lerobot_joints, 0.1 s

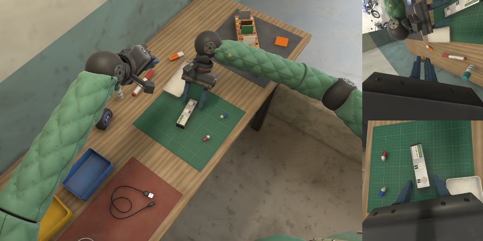R joints 71 2 -62 81 -82 97 -62, 700 278 25, -44 36 -82, 64 77 0, 52. L joints -25 107 38 116 118 -45 49, 721 392 242, 55 -54 -64, -7 73 -68, 11. Torso joints 462. Camera 155 405 869, 49 -7 -87, -22 -97 -5
{"right_j1.pos": 71.3, "right_j2.pos": 2.2, "right_j3.pos": -62.4, "right_j4.pos": 81.5, "right_j5.pos": -82.0, "right_j6.pos": 97.5, "right_j7.pos": -62.2, "right_grip.pos": 47, "left_j1.pos": -24.5, "left_j2.pos": 106.6, "left_j3.pos": 37.7, "left_j4.pos": 115.8, "left_j5.pos": 118.5, "left_j6.pos": -44.6, "left_j7.pos": 48.5, "left_grip.pos": 10, "t1.pos": 461.6}

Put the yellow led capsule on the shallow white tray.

{"right_j1.pos": 72.3, "right_j2.pos": 2.3, "right_j3.pos": -61.3, "right_j4.pos": 81.1, "right_j5.pos": -81.2, "right_j6.pos": 98.7, "right_j7.pos": -62.0, "right_grip.pos": 47, "left_j1.pos": -26.6, "left_j2.pos": 109.7, "left_j3.pos": 36.2, "left_j4.pos": 116.9, "left_j5.pos": 112.5, "left_j6.pos": -40.6, "left_j7.pos": 45.8, "left_grip.pos": 6, "t1.pos": 461.1}
